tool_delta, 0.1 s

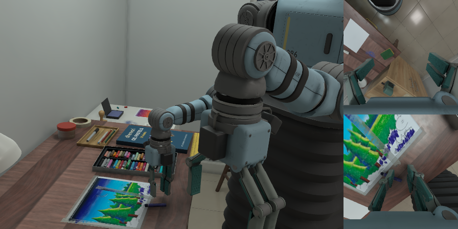R 2 612 1059, 4 100 -3, 83 -1 55, 32. L 93 302 463, 0 100 0, 60 0 -80, 120. Camera 653, 2 32 95, 100 -7 0

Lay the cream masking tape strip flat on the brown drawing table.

R503498500500501519500 L500500500
